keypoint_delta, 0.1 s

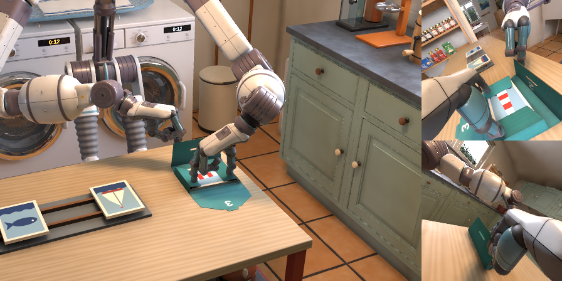R -68 861 1579, 46 87 -17, 84 -49 -22, 0, tips 30 55 100, 26 59 153, 8 54 93. L 38 899 1481, -5 99 11, 92 0 40, 60, tips 23 -3 154, 22 -113 155, 9 -54 91. Base. Camera 937, 2 47 88, 100 -4 0

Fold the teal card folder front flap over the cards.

R507503467512495505512494509t500501499i500500500m500500500 L500503500505500501496500498t499501500i500501500m500500500 B500500500
